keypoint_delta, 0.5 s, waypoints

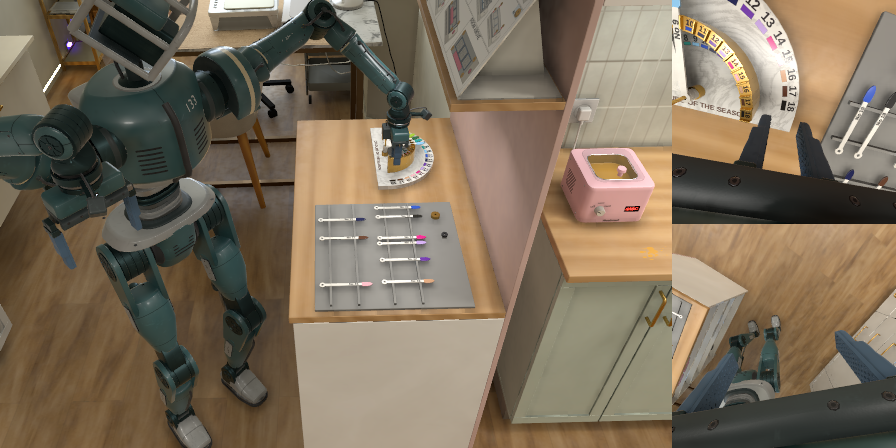R -381 685 707, 0 100 0, -68 0 -73, 110. L 169 1084 1466, 0 100 1, 7 1 -100, 30. Base. Camera 1191, -1 68 73, 100 1 0

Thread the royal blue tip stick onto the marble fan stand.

R500500500 L482545382499499498504500499 B500500500
